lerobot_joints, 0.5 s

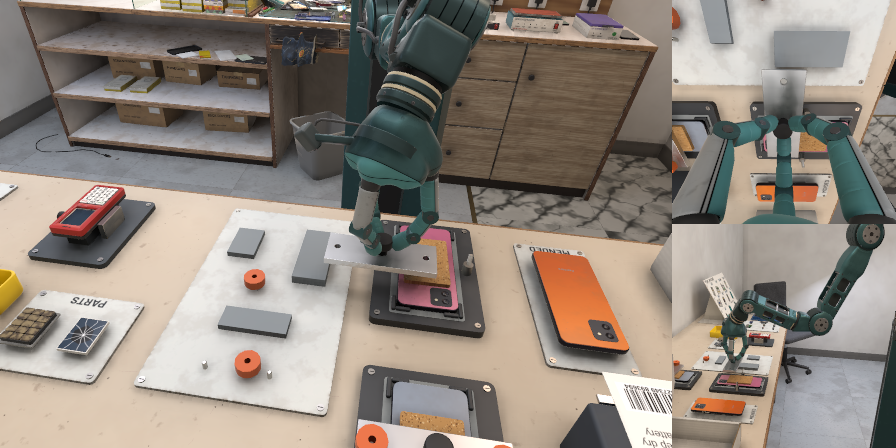R joints -29 17 95 -26 -81 -141, 492 169 885, 1 0 -100, -97 24 -1, 16, tips 0 -17 152, 13 7 152, -15 9 152. Torso joints 730. Base. Camera 891 276 1208, -74 -31 -60, -41 91 3
{"j1.pos": -28.6, "j2.pos": 17.2, "j3.pos": 95.2, "j4.pos": -26.3, "j5.pos": -81.3, "j6.pos": -141.0, "grip.pos": 11, "thumb_x.pos": 0.0, "thumb_y.pos": -17.1, "thumb_z.pos": 151.9, "index_x.pos": 12.8, "index_y.pos": 7.4, "index_z.pos": 151.6, "middle_x.pos": -14.8, "middle_y.pos": 8.5, "middle_z.pos": 152.0, "t1.pos": 729.7, "forward.pos": 0.0, "left.pos": 0.0, "turn_left.pos": 0.0}

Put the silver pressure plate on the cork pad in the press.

{"j1.pos": -38.9, "j2.pos": 14.4, "j3.pos": 99.4, "j4.pos": -30.9, "j5.pos": -87.3, "j6.pos": -133.3, "grip.pos": 12, "thumb_x.pos": 0.0, "thumb_y.pos": 10.7, "thumb_z.pos": 135.0, "index_x.pos": -17.9, "index_y.pos": -10.5, "index_z.pos": 125.9, "middle_x.pos": 18.1, "middle_y.pos": -11.4, "middle_z.pos": 125.1, "t1.pos": 729.7, "forward.pos": -0.2, "left.pos": 0.0, "turn_left.pos": 0.0}
